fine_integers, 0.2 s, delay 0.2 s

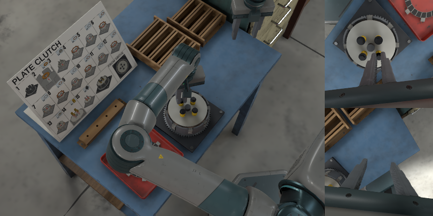R 514 -275 979, 0 0 -100, -70 -72 0, 60. L 551 26 887, 0 0 -100, 61 79 0, 11. Camera 191 574 2140, 28 -34 -90, -77 -63 0
51389,-27453,97864,-29092,11844,-7,5999,55110,2551,88749,10080,29742,19,1077

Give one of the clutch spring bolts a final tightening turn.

51480,-27467,97818,-29108,11855,12,5999,55078,2604,87567,11868,29153,68,0
